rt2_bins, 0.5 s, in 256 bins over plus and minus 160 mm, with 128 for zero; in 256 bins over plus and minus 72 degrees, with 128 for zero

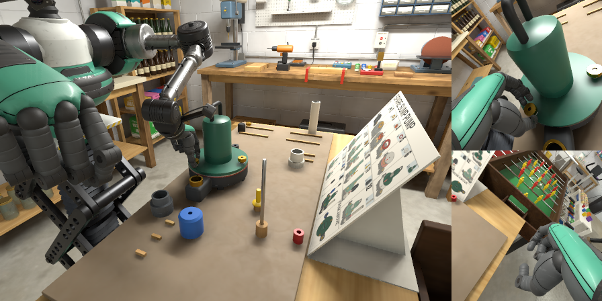R 536 -360 1124, 0 1 -100, 100 7 0, 14, tips 18 26 107, 17 68 108, 7 43 74, -10 41 66, -22 39 60. L 391 72 913, 11 14 -98, 42 -90 -8, 25, tips 16 -27 124, 23 -67 125, 6 -66 125, -10 -40 66, -21 -39 59. Base. Camera 753 -484 1254, -38 82 -43, 91 41 -3

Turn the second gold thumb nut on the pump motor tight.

0 128 128 128 128 128 128 217 128 128 128 128 128 128 128 128 128 128 128 128 128 128 128 128 128 128 128 127 227 194 128 129 128 128 133 128 128 132 128 128 128 128 128 128 128 128 128 128
